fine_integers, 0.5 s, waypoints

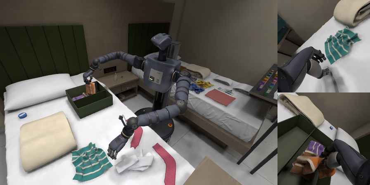R 440 -549 759, 3 0 -100, 98 -22 3, 0, tips 5 34 123, 21 44 124, 4 52 128, -13 49 123, -27 49 110. L 747 134 687, 3 0 -100, -97 25 -3, 31, tips 15 -24 125, 21 -70 125, 4 -70 125, -12 -71 121, -27 -73 109. Base. Camera 1055 478 1437, -68 -47 -56, -60 79 7
44007,-54906,75850,24311,19536,327,0,473,3376,12331,2092,4438,12356,367,5221,12773,-1307,4937,12290,-2718,4929,10961,74687,13398,68679,-19085,24653,-360,3119,1518,-2390,12466,2122,-7033,12508,414,-6986,12513,-1247,-7111,12128,-2720,-7256,10882,0,0,0

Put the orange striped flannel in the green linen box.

43486,-54811,72998,24332,19528,317,0,2018,7662,10143,1824,2489,11253,515,3519,11873,-1252,4756,12184,-2709,4927,10962,74683,13391,68684,-19085,24652,-359,3118,1529,-2359,12471,2126,-7038,12506,414,-6979,12517,-1249,-7105,12131,-2714,-7241,10881,11,3,-1
